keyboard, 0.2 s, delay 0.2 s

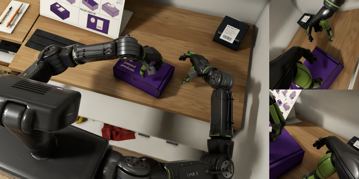R 209 991 655, -42 89 20, -2 -23 97, 85, tips 15 -4 124, 23 96 125, 6 97 125, -10 40 66, -22 39 60. L 67 941 616, -3 100 -4, -78 -5 -62, 49, tips 15 -15 124, 23 -80 125, 6 -79 125, -10 -40 65, -22 -39 59. Base. Camera 1068, 1 87 49, 100 -1 0

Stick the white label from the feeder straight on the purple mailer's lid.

R> d30 r16 w17 i2 e7 l4 z9 thumb 0 -2 0 index 0 1 0 middle 0 1 0 L> a9 r1 w18 i1 e3 l1 x10 thumb 0 -2 0 index 0 3 0 middle 0 3 0
